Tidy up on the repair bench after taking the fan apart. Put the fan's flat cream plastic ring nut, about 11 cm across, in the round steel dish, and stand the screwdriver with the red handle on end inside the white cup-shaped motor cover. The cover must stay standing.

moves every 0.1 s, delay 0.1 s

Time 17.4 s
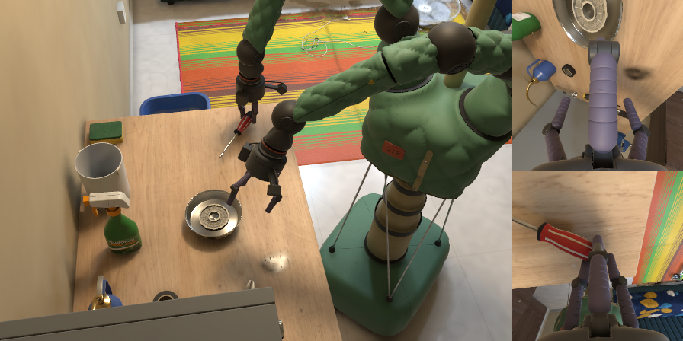C552 R499788536499600500446500584030e542651558 L498762436462588472570547554102e598666461

R469432478510484496500
R459437472514477494500 L501499500
R452443467518472494500
R446449464520468496500
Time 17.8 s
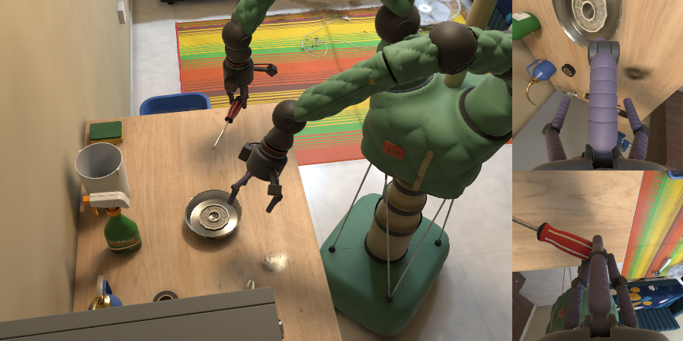C552 R488767529503599511432494573030e541646553 L498762436462588472570547554102e598666461

R443453462522466498500
R443457462523465500500
R443459463524464503500
R444461464524464505500
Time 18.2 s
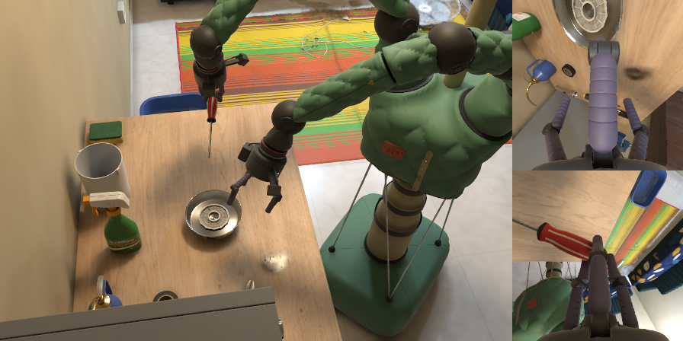C552 R469752517497594535410482539030e533652538 L498762436462588472570547554102e598666461

R445461464523464508500
R446462464522464510500
R446462464521463512500
R445462464520463514500
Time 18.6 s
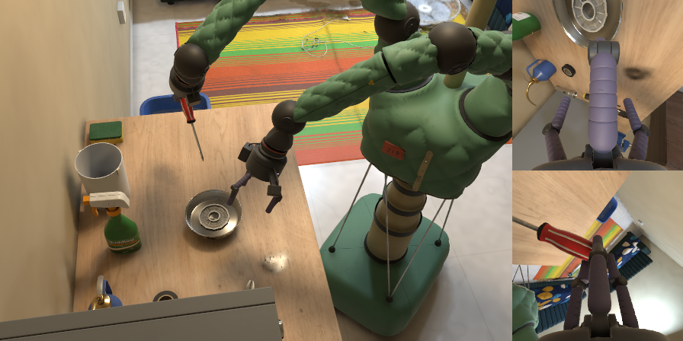C552 R451740505472581551405471495030e530657526 L498762436462588472570547554102e598666461

R445462463519463516500
R444461461517463518500
R443460459515463520500
R442459457513463521500
